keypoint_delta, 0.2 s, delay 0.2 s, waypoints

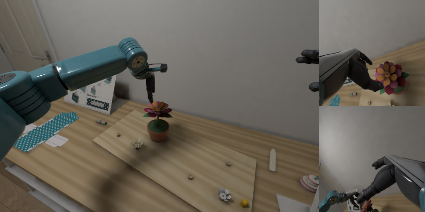R 299 93 275, -88 3 47, 45 -23 86, 96, tips 15 -12 123, 21 106 124, 4 106 125. L -30 287 529, 13 99 2, -5 2 -100, 46, tips 15 -5 124, 15 -88 126, 6 -44 74. Base. Camera 549, 0 54 84, 100 0 0

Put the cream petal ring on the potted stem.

R499500500501499500501499500 L428512455535493508526494494t500496500i500505500m500501500 B500500500
